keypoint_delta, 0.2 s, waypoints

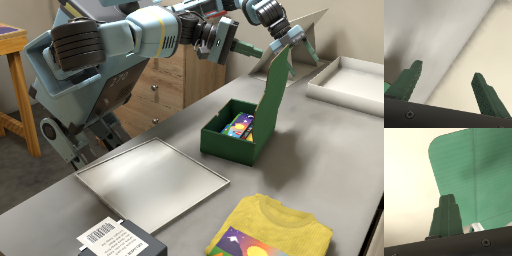R 182 294 927, 95 24 -21, -23 97 7, 0. L 381 397 1137, 55 69 -47, 72 -68 -15, 72. Base. Camera 591, 1 49 87, 100 -3 0

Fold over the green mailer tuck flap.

R530492477505465505510466503 L500500500
